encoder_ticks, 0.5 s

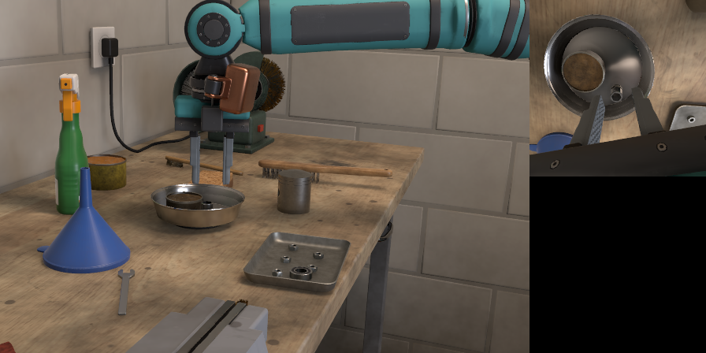R joints -22 13 81 0 85 -91, 743 273 82, 0 0 -100, -92 -39 0, 36. Camera 339 1213 345, 31 -92 -25, -94 -33 4
1799,2199,2973,2047,3017,1014,36

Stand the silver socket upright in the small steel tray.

1789,2206,2965,2047,3019,877,36
